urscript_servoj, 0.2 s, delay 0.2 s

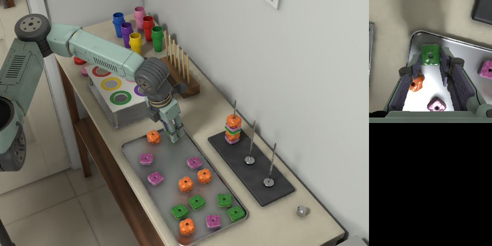R joints -74 100 87 122 93 84 -75, 676 106 40, 22 10 -97, 43 -91 0, 34. Torso joints 604. Base. Camera 421 -857 1049, 21 68 -70, 95 -30 -1
servoj([-1.2839, 1.7521, 1.5106, 2.1359, 1.6192, 1.4592, -1.3111])
rq_move(183)
set_torso([0.604])
set_base([0.000, 0.000, 0.0000])

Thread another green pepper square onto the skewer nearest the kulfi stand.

servoj([-1.1626, 1.8358, 1.3948, 1.9643, 1.4820, 1.5338, -1.1859])
rq_move(189)
set_base([0.000, 0.000, 0.0001])
